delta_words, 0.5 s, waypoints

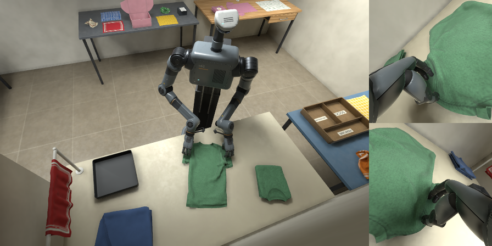R 82 1232 644, 1 100 0, -28 0 -96, 47, tips 16 15 124, 26 78 125, 6 78 125, -15 78 121. L 351 1230 632, 0 100 0, -23 0 97, 46, tips 17 -15 124, 26 -78 125, 6 -78 125, -15 -78 121. Base. Camera 1252, 3 81 59, 100 -4 0

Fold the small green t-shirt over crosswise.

R left 7 down 5 away 2 close 1t500501499i500500500m500500500r500500500 L right 2 down 6 away 1 open 1t500500500i500500500m500500500r500500500 B500500500
